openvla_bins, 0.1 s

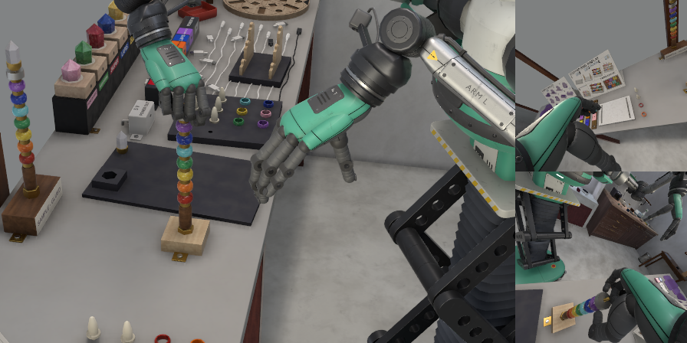R -123 -84 1393, -4 84 54, 66 43 -62, 23, tips 17 20 106, 17 73 108, 7 44 74, -10 40 66, -22 39 59. L 59 9 1043, -3 84 55, 97 -10 21, 96, tips 15 12 123, 21 -106 124, 4 -106 125, -13 -107 122, -28 -104 102. Base. Camera 1751, 4 -84 -55

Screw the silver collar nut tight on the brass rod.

128 128 128 130 93 105 62 128 128 128 128 128 128 128 128 128 128 128 128 128 128 128 128 128 128 128 128 128 255 128 128 128 128 128 128 128 128 128 128 128 128 128 128 128 128 128 128
